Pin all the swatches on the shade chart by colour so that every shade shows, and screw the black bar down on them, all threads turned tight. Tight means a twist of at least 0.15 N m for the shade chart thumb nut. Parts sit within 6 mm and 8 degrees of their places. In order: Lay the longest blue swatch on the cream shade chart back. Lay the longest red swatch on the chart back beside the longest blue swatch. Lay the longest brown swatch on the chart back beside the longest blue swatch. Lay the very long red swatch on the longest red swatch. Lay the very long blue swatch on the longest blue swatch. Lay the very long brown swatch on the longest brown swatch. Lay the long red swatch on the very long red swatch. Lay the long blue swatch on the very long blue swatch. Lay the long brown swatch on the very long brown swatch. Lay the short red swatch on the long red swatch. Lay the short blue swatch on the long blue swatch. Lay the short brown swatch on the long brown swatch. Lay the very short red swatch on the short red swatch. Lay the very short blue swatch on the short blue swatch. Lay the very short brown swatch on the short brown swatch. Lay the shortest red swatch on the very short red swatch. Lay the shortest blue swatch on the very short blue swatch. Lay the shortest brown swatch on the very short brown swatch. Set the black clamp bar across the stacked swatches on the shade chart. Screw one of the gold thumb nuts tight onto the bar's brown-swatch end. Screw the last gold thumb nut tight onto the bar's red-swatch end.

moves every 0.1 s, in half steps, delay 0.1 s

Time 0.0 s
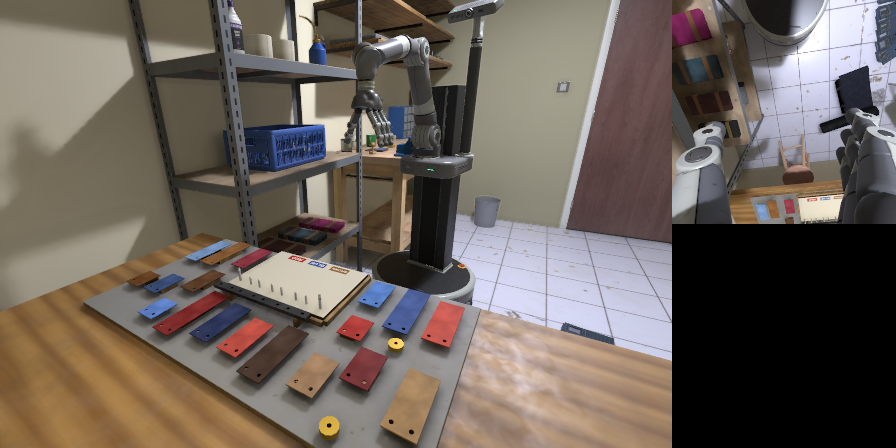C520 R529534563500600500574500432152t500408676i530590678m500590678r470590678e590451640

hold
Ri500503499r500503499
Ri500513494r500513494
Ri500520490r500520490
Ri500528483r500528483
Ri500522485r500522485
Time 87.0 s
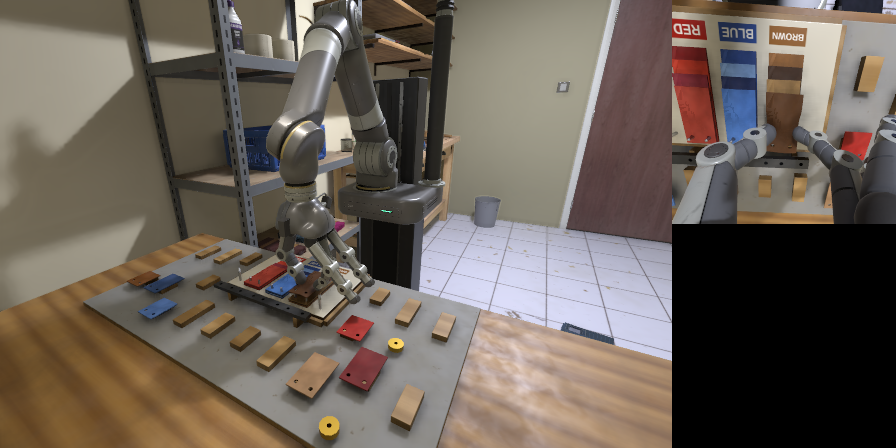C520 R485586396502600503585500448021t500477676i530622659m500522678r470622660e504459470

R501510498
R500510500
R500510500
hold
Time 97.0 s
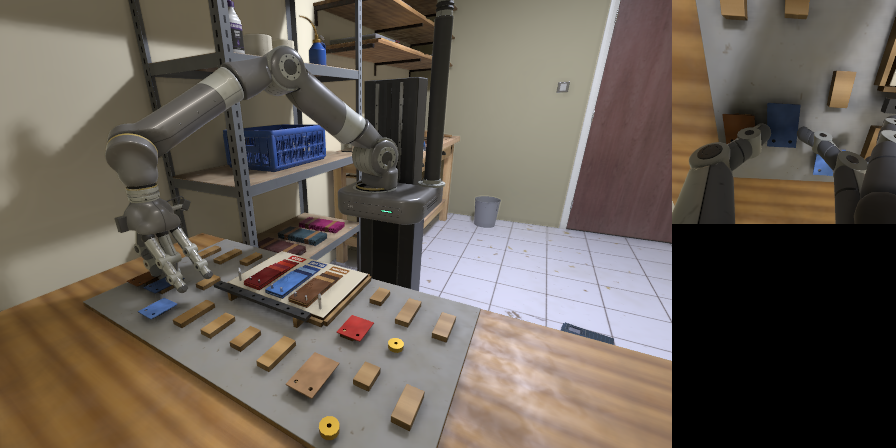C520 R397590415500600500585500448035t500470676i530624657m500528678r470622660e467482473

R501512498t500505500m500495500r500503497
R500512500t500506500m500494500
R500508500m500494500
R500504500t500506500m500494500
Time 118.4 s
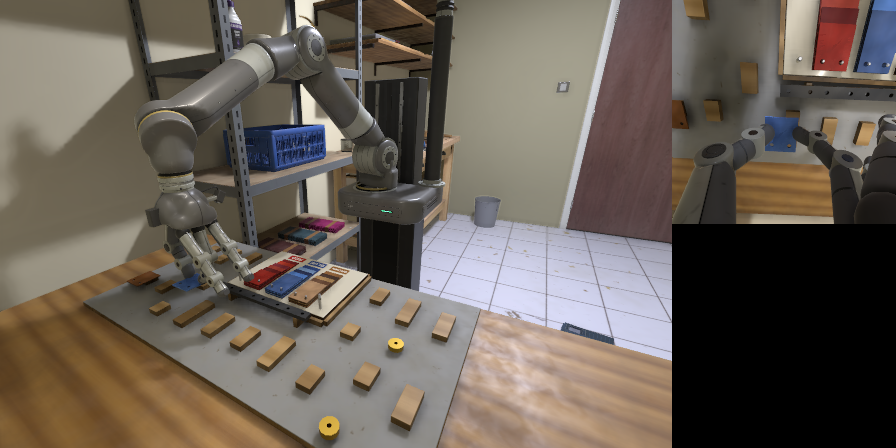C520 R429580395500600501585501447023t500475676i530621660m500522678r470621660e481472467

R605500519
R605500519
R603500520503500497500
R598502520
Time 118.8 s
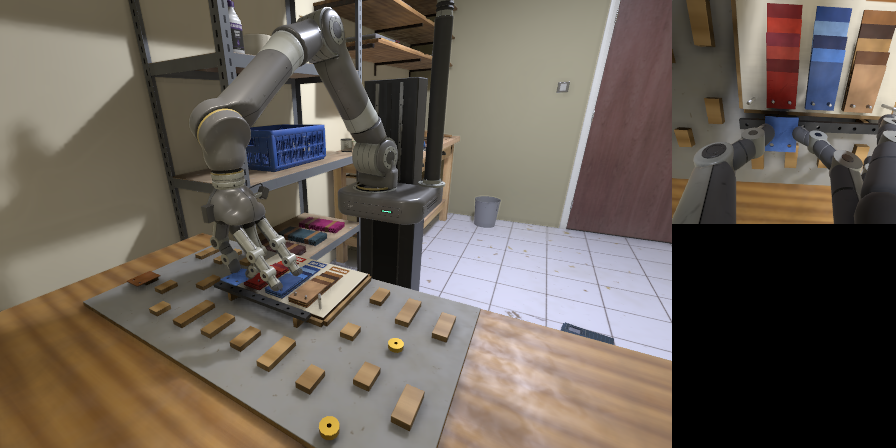C520 R452580400500600502585501447023t500475676i530621660m500522678r470621660e493463472

R585508516
R567512513
R541516507
R516520503
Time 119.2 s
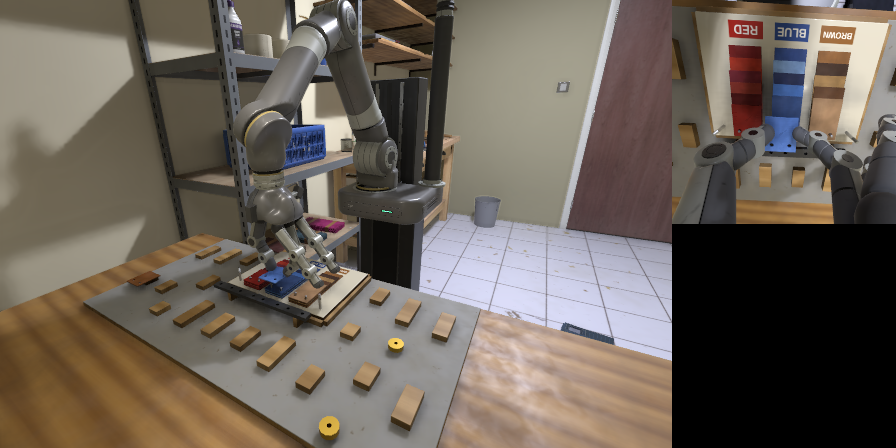C520 R469582403501600503585501447023t500475676i530621660m500522678r470621660e501457476

R504514500501500498500
hold
hold
hold
R499504502
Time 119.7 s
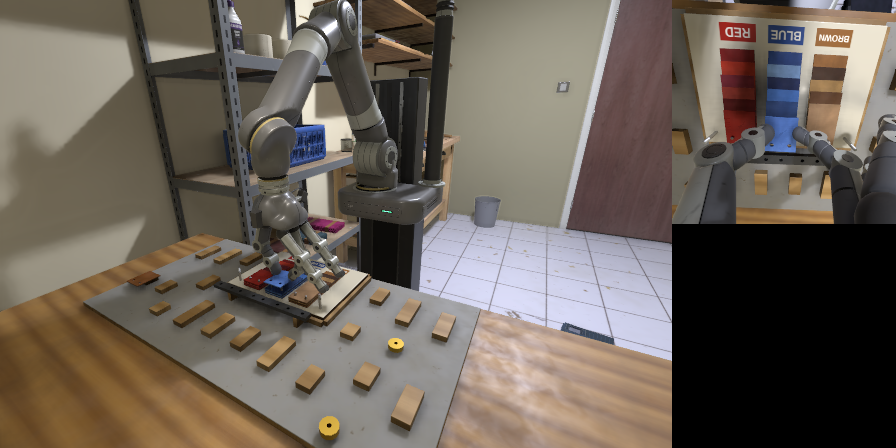C520 R471585403502600503585500447023t500475676i530621660m500522678r470621660e501458475

R501508503
R501510503
R502510501
R500510500
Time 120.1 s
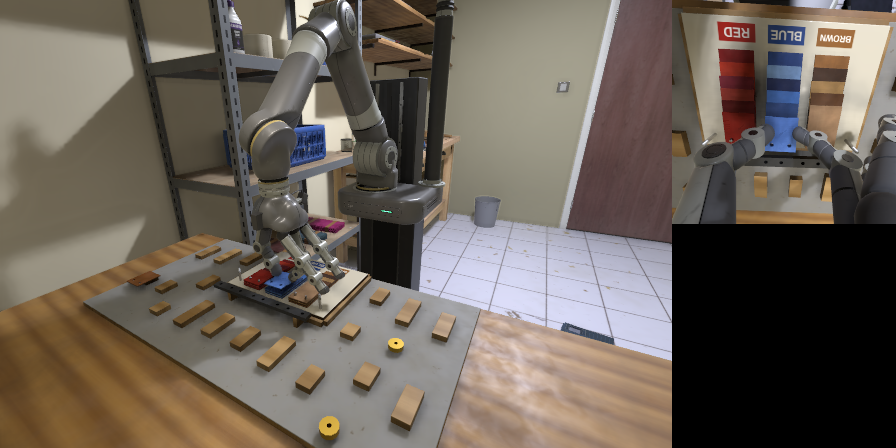C520 R471586404502600503585500447023t500475676i530621660m500522678r470621660e501458474

R498510499
hold
hold
hold
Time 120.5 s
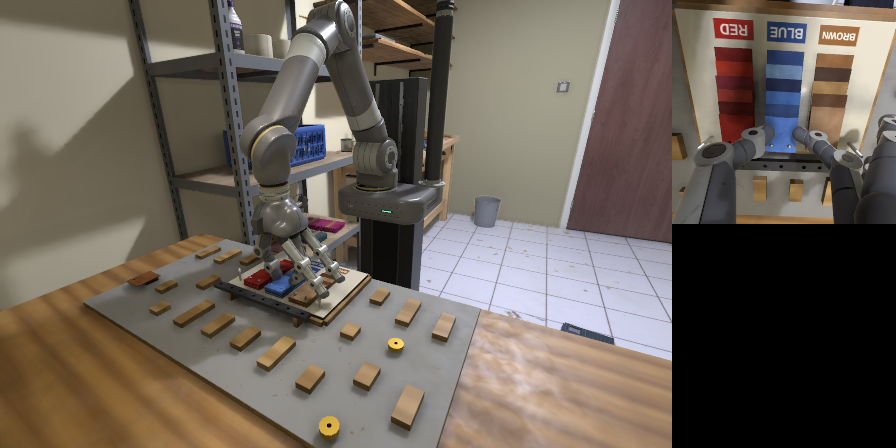C520 R471588404502600504585500447023t500475676i530621660m500522678r470621660e500459473

Rm500499500
R500498500t500498500i500501499m500502500r500501499
R500496500t500496500i500503497m500505500r500503497
R500490500t500495500i500504497m500506500
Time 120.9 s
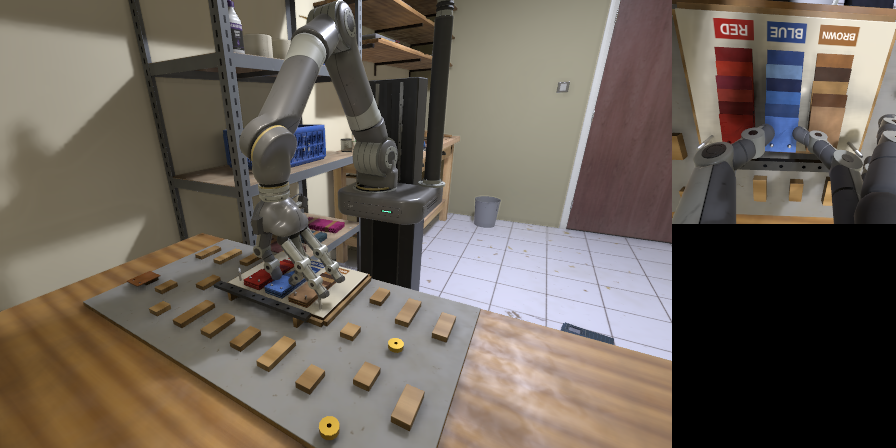C520 R471588404502600503585500447024t500475676i530621660m500522678r470621660e500459474

R499478502
R492466503
R464464508
R430470514
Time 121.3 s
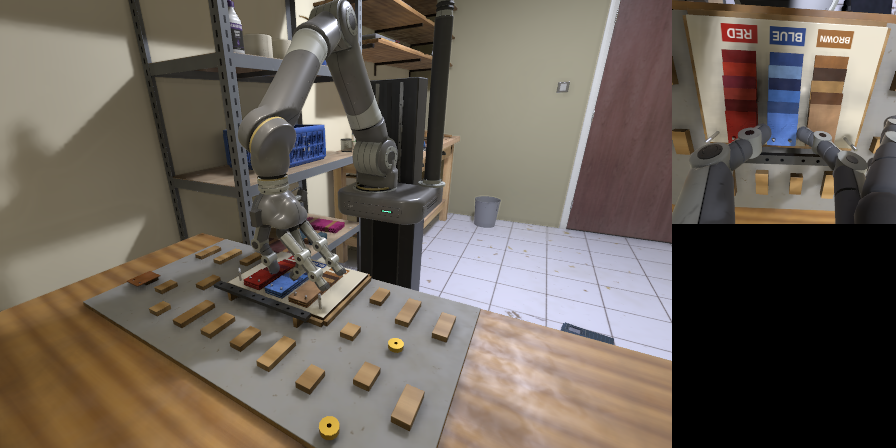C520 R470583404502600503585500447034t500470676i530625657m500528678r470624657e501457476

R408480520
R402490522498500499500
R402498522
R401500521499500502500
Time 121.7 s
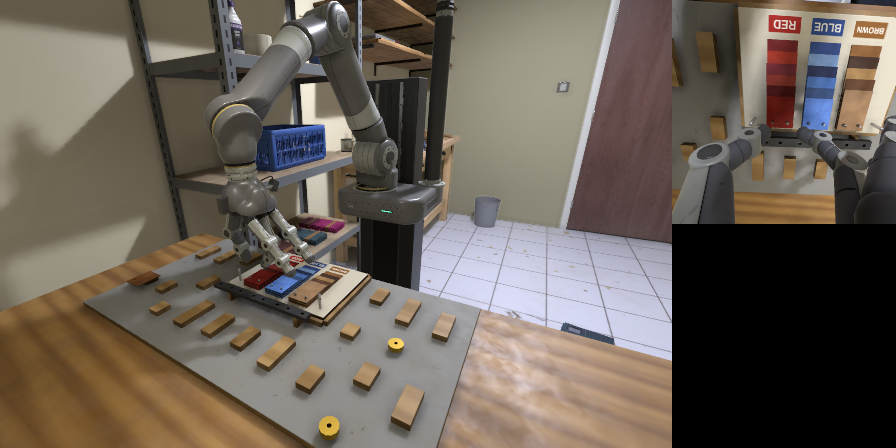C520 R452579408502600503585500447035t500470676i530625657m500528678r470624657e496459478

R402500522
R402500523
R400500523498500504500
R401502521
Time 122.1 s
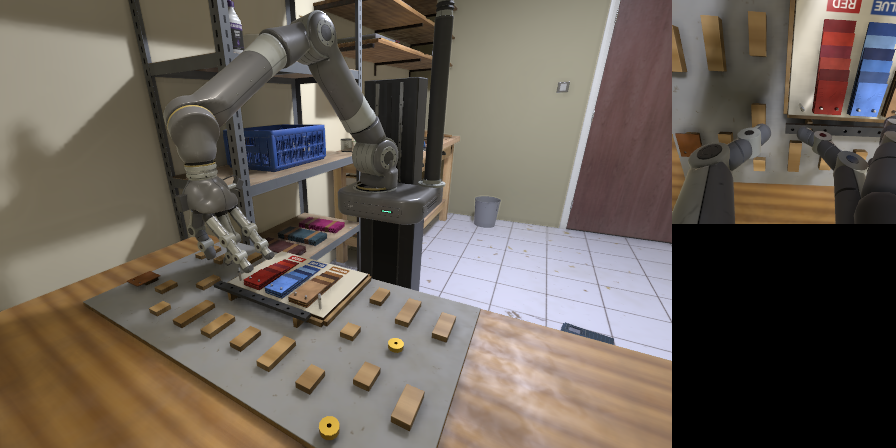C520 R430578412502600502585500447035t500470676i530625657m500528678r470624657e486464477

R401500521
R400500523497500501500
R402502522
R402504522
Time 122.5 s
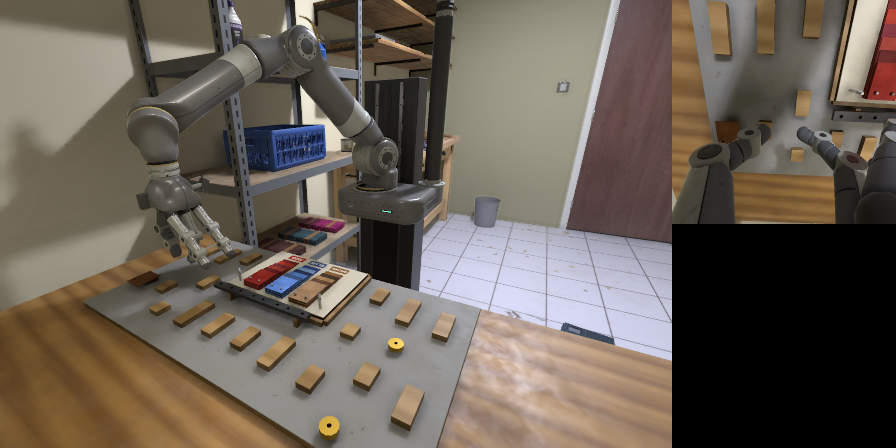C520 R408579417501600501585500448035t500470676i530625657m500528678r470624657e475471477

R406514519
R413524518
R439538514498502504500
R464546508
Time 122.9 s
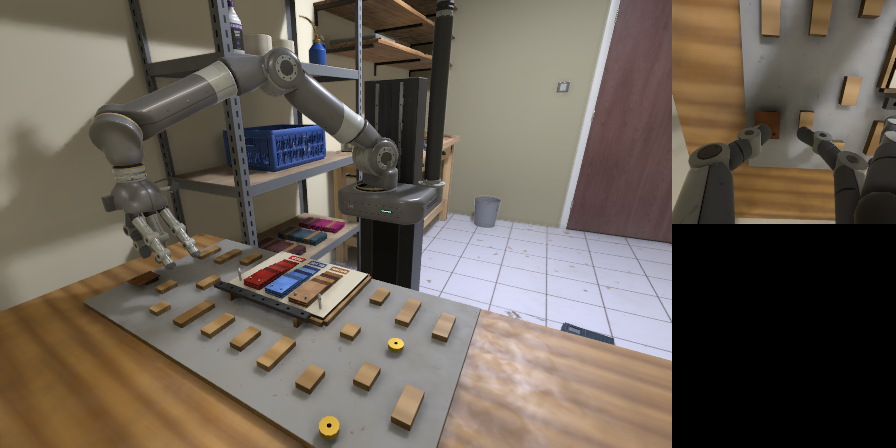C520 R387581421501600501585499448035t500470676i530625657m500528678r470624657e463483476

R485538504499500502500
R496526500
R503512499
R503504499
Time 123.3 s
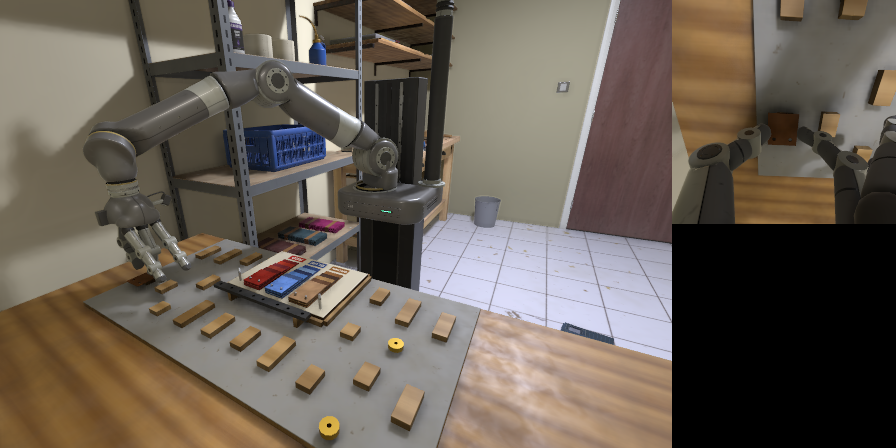C520 R382590423501600500585500447035t500470676i530625657m500528678r470624657e459489475

hold
hold
R500506500
R500512500t500504500m500495500
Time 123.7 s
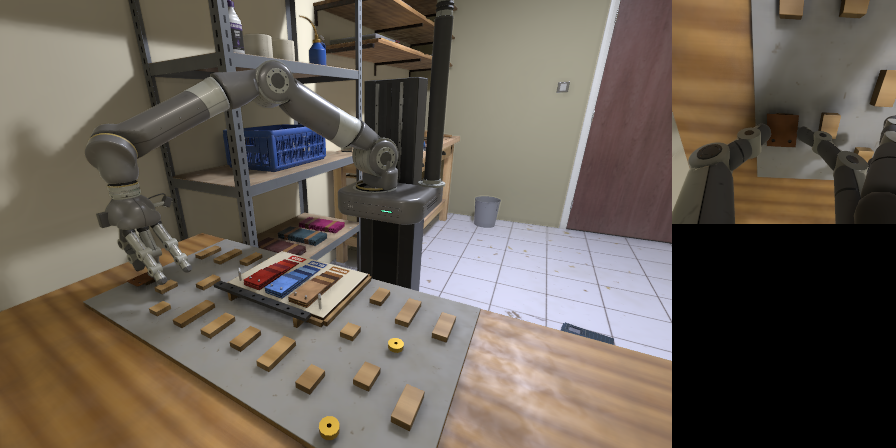C520 R382590423500600500585500447035t500470676i530625657m500528678r470624657e459489475

R500512500t500505500m500494500
R500508500t500505500
R500504500t500505500m500494500
R500502500t500505500m500494500
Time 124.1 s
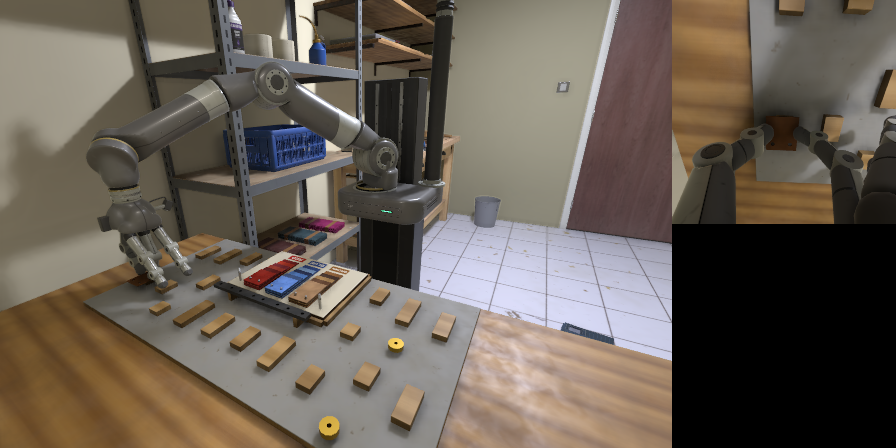C520 R382593423500600500585500447025t500474676i530625657m500523678r470624657e459490475

Rt500502500m500498500
Rt500500499i500498501m500498499r500499501
R500496500i500498502r500498502
R500490500i500497502r500497503
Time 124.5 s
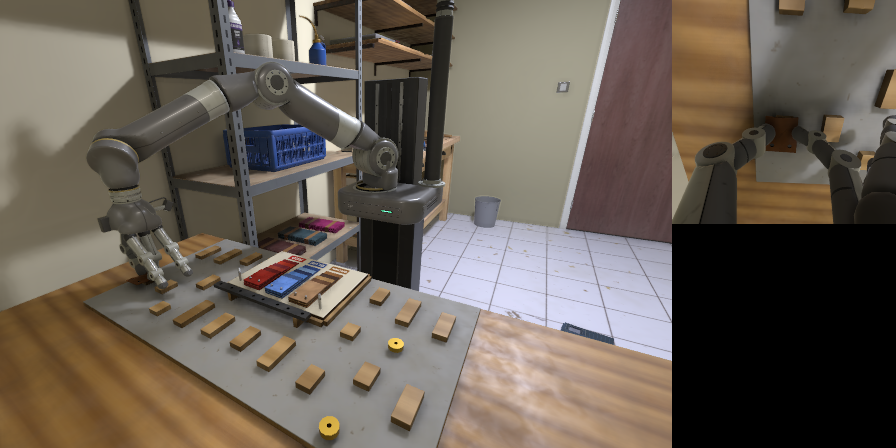C520 R382593423500600500585500447022t500475676i530623658m500521679r470624657e459490475

R503476499t500501500i500498502
R510462498
R533454491
R560452483
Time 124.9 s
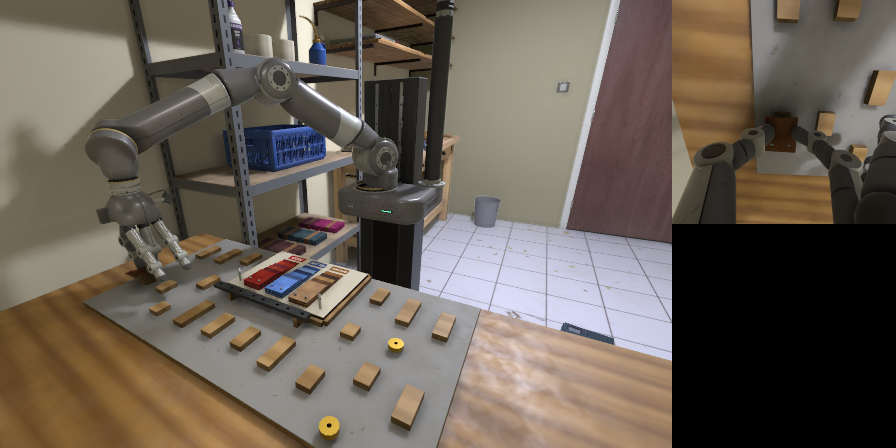C520 R384587422500600500585500447023t500475676i530622660m500521678r470621660e460487476

R582464478
R595482475503500499500
R598494472e555454490
R598498472
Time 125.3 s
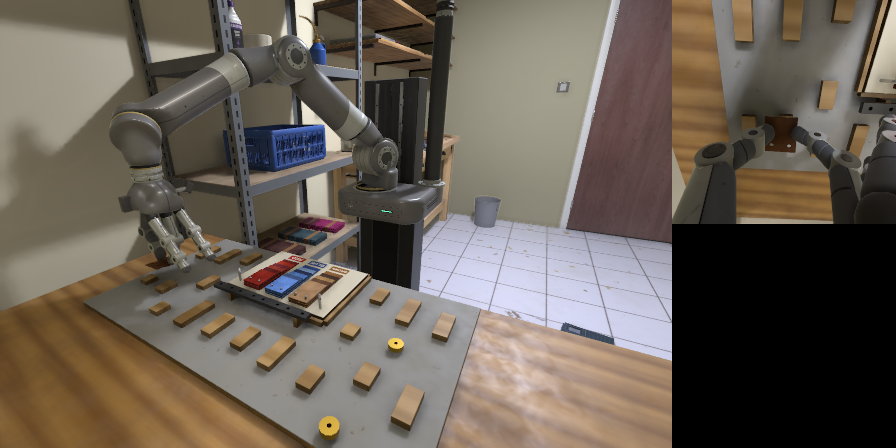C520 R402580417500600501585501447023t500475676i530621660m500521678r470621660e471476476

R597500474501500498500
R597500474
R598500472
R600500473501500498500
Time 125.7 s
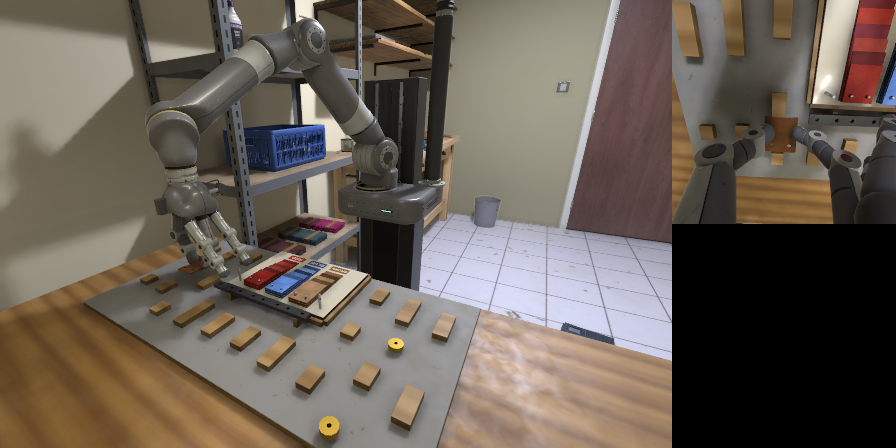C520 R424580411500600501585500447023t500475676i530621660m500521678r470621660e482467475

R600500473
R598500472503500497500
R598498472
R598500472
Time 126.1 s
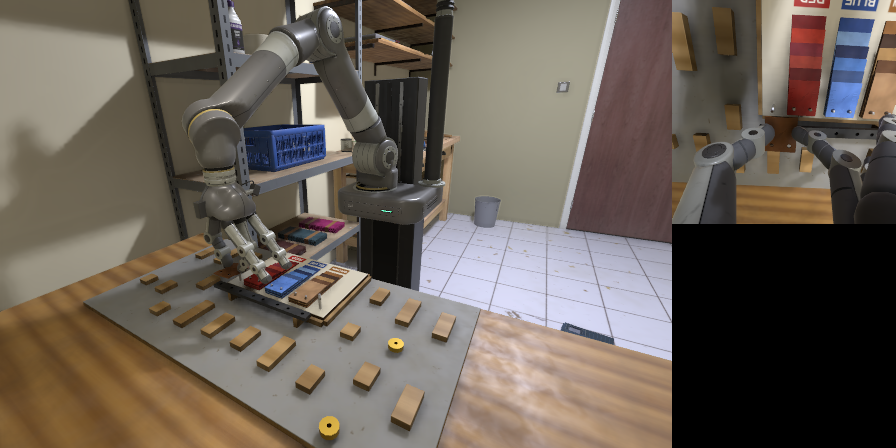C520 R446580405501600502585501447022t500475676i530621660m500521678r470621660e492462475

R597500474
R598500472
R596502473501500498500
R592504476
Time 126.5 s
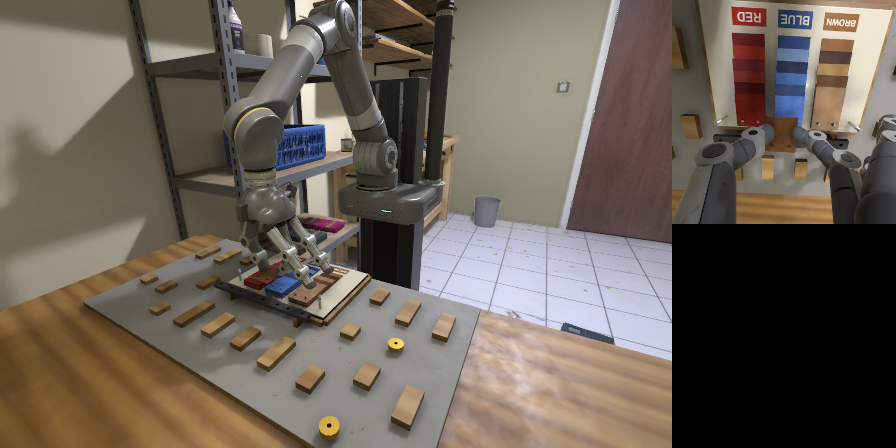C520 R468581399501600503585501447022t500475676i530621660m500521678r470621660e500459474

R578508478501500498500
R560512483
R535516490
R515518496
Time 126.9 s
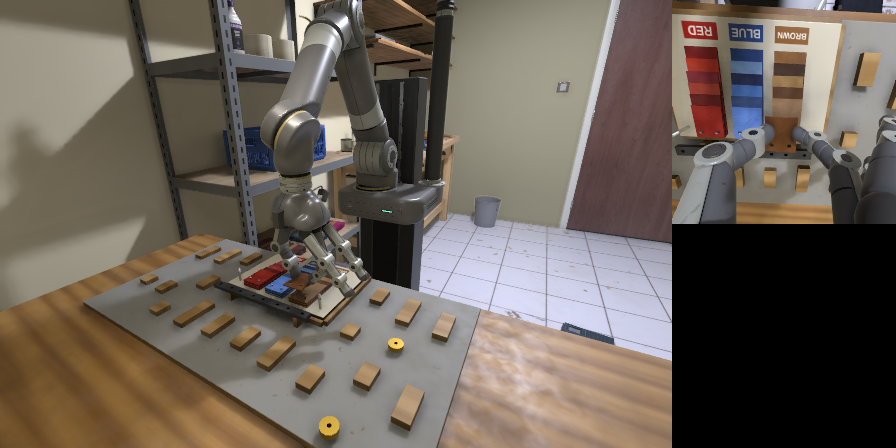C520 R483583395501600503585501447022t500475676i530621660m500521678r470621660e505458471

R504512500
hold
hold
hold
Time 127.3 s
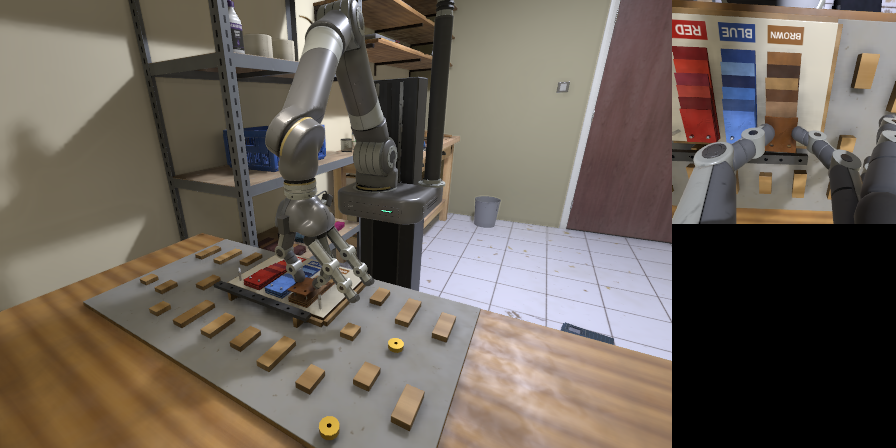C520 R485585395502600503585500447022t500475676i530621660m500521678r470621660e505458470

R498504499503500497500
R501508498507502494500
R501512498506502496500
R500510500
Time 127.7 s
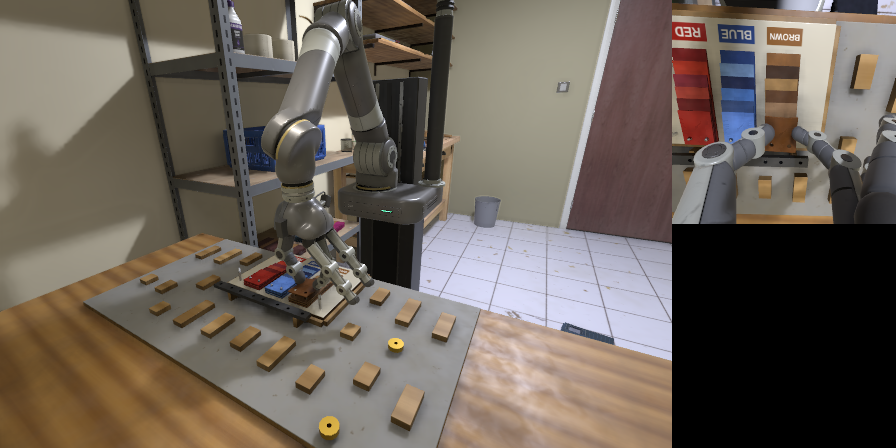C520 R485586394504600506584500446022t500475676i530621660m500521678r470621660e504460468

R499510502
R499510502
hold
R500502500
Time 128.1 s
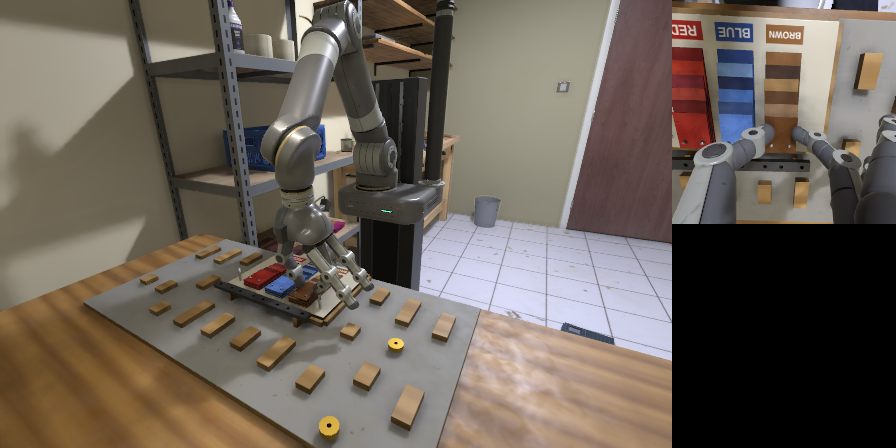C520 R485588395504600507584500446023t500475676i530621660m500521678r470621660e503461467

hold
hold
Ri500499501
R500498500t500499500i500500499m500501500r500501499
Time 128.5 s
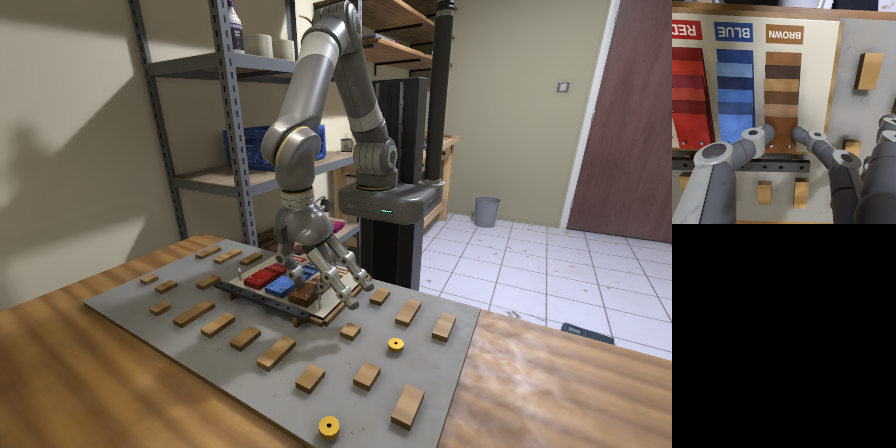C520 R485588395504600507584500446023t500475676i530621660m500521678r470621660e503461467

R500496500t500497500i500502498m500504500r500502498
R500494500t500501500i500504496m500501500r500503497
R500494500
R500494500
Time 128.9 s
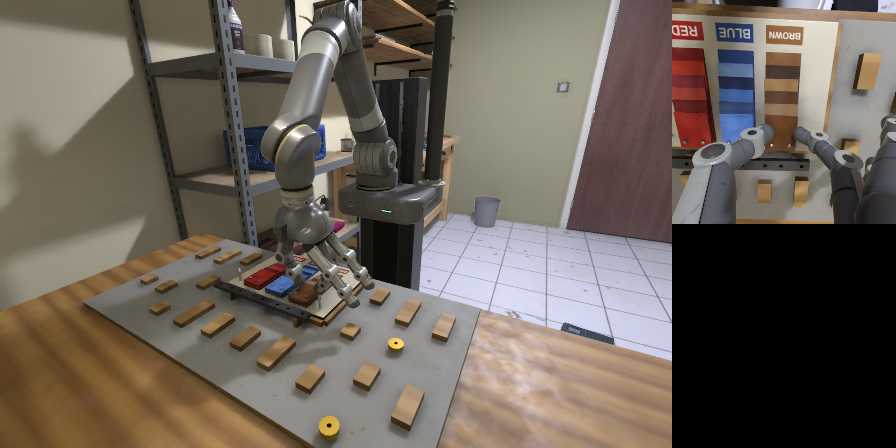C520 R485587395504600507584500446026t500474676i530623658m500523678r470623658e503461467

R500494500r500501499
R500494500
R500492500
R500490500
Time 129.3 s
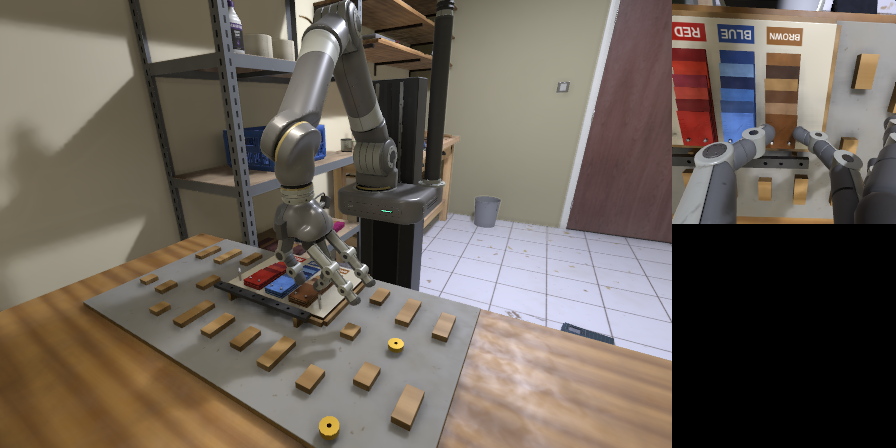C520 R485586395504600507584500446023t500476676i530625657m500522678r470624657e504460468

R500488500500502500500
R498488499500506500500
R494490499500524500500
R491492500498544499500
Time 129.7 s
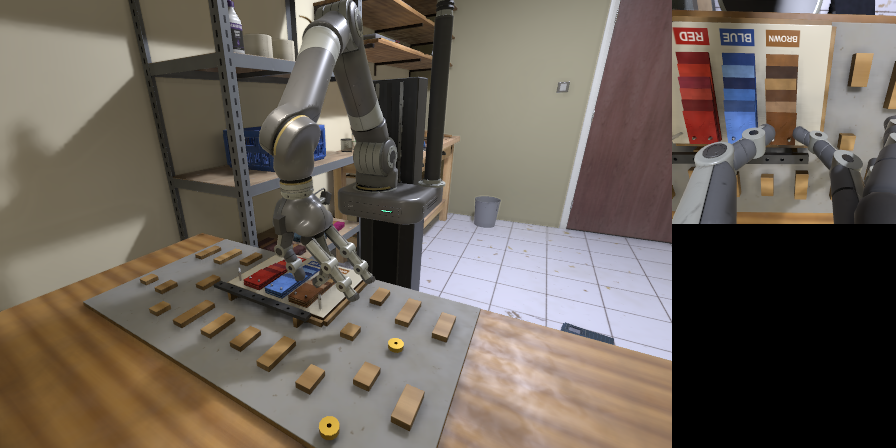C520 R484583394505600507582500443023t500476676i530625657m500522678r470625657e504460469

R487492499496562498500
R486492498496574498500
R483494499497584501500
R483496499497594501500
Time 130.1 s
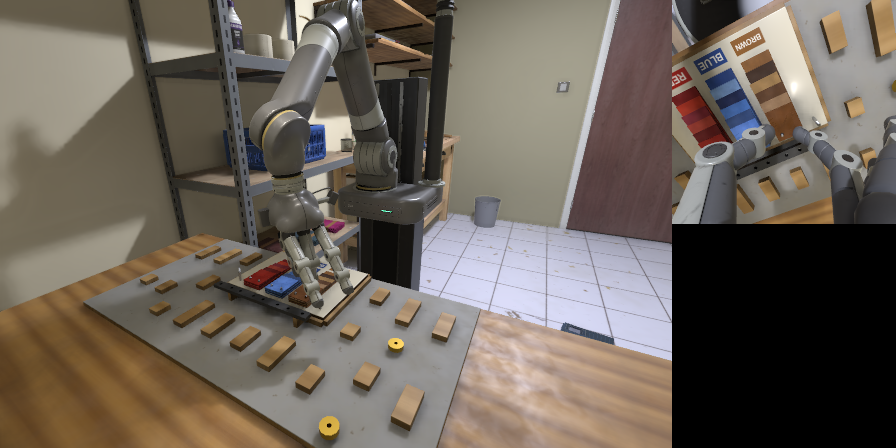C520 R481582394507600501544498410023t500476676i530625657m500522678r470625657e506459470

R481498498495598502500
R481498498495600502500
R481498498497598503500
R483498499497596503500
